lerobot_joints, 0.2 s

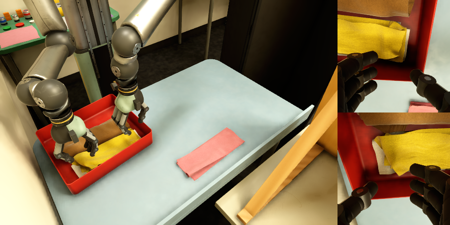R joints 8 -8 33 97 -60 -101 -66, 466 -320 111, 7 0 -100, -5 100 -1, 43, tips 0 -31 145, 23 30 147, 0 30 146, -23 30 147. L joints 68 -10 -104 60 -69 -13 73, 463 -123 117, 0 -4 -100, -3 100 -4, 44, tips 0 32 145, 23 -30 147, 0 -30 147, -23 -30 147. Torso joints 918. Base. Camera 984 -343 714, -58 41 -70, 60 80 -2
{"right_j1.pos": 7.5, "right_j2.pos": -8.3, "right_j3.pos": 32.6, "right_j4.pos": 97.0, "right_j5.pos": -60.0, "right_j6.pos": -100.6, "right_j7.pos": -66.1, "right_grip.pos": 34, "right_thumb_x.pos": 0.0, "right_thumb_y.pos": -31.2, "right_thumb_z.pos": 145.3, "right_index_x.pos": 23.0, "right_index_y.pos": 29.9, "right_index_z.pos": 146.6, "right_middle_x.pos": 0.0, "right_middle_y.pos": 29.7, "right_middle_z.pos": 146.4, "right_ring_x.pos": -23.0, "right_ring_y.pos": 29.6, "right_ring_z.pos": 146.7, "left_j1.pos": 68.5, "left_j2.pos": -10.4, "left_j3.pos": -103.6, "left_j4.pos": 60.4, "left_j5.pos": -69.0, "left_j6.pos": -13.4, "left_j7.pos": 72.5, "left_grip.pos": 35, "left_thumb_x.pos": 0.0, "left_thumb_y.pos": 31.6, "left_thumb_z.pos": 145.3, "left_index_x.pos": 23.0, "left_index_y.pos": -29.7, "left_index_z.pos": 146.8, "left_middle_x.pos": 0.0, "left_middle_y.pos": -30.3, "left_middle_z.pos": 146.6, "left_ring_x.pos": -23.0, "left_ring_y.pos": -30.3, "left_ring_z.pos": 147.0, "t1.pos": 917.9, "forward.pos": 0.0, "left.pos": 0.0, "turn_left.pos": 0.0}

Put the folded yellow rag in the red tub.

{"right_j1.pos": 7.0, "right_j2.pos": -5.7, "right_j3.pos": 30.5, "right_j4.pos": 93.0, "right_j5.pos": -60.7, "right_j6.pos": -98.3, "right_j7.pos": -66.4, "right_grip.pos": 33, "right_thumb_x.pos": 0.0, "right_thumb_y.pos": -30.2, "right_thumb_z.pos": 145.3, "right_index_x.pos": 23.0, "right_index_y.pos": 28.9, "right_index_z.pos": 146.6, "right_middle_x.pos": 0.0, "right_middle_y.pos": 28.7, "right_middle_z.pos": 146.4, "right_ring_x.pos": -23.0, "right_ring_y.pos": 28.7, "right_ring_z.pos": 146.7, "left_j1.pos": 68.5, "left_j2.pos": -10.4, "left_j3.pos": -103.7, "left_j4.pos": 60.3, "left_j5.pos": -69.0, "left_j6.pos": -13.4, "left_j7.pos": 72.5, "left_grip.pos": 35, "left_thumb_x.pos": 0.0, "left_thumb_y.pos": 31.7, "left_thumb_z.pos": 145.3, "left_index_x.pos": 23.0, "left_index_y.pos": -30.4, "left_index_z.pos": 146.8, "left_middle_x.pos": 0.0, "left_middle_y.pos": -30.4, "left_middle_z.pos": 146.5, "left_ring_x.pos": -23.0, "left_ring_y.pos": -30.4, "left_ring_z.pos": 146.9, "t1.pos": 917.9, "forward.pos": 0.0, "left.pos": 0.0, "turn_left.pos": 0.0}
